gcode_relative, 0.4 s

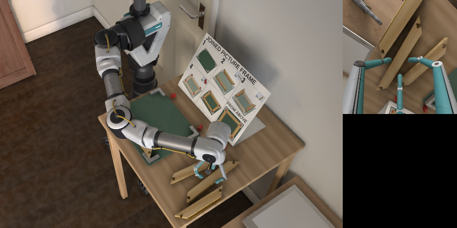R 689 -156 894, 0 0 -100, -100 -3 0, 57, tips 0 -35 199, 30 18 199, -30 18 199. Base. Camera 1176 -745 2322, -46 37 -81, 61 79 1

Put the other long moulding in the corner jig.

G91 G1 X-0.2 Y-0.1 Z-15.8 A0.1 B0.2 C0.0 S46.0
M100 (thumb) 0.0 8.5 0.0
M100 (index) -6.3 -5.2 0.4
M100 (middle) 6.3 -3.9 0.4
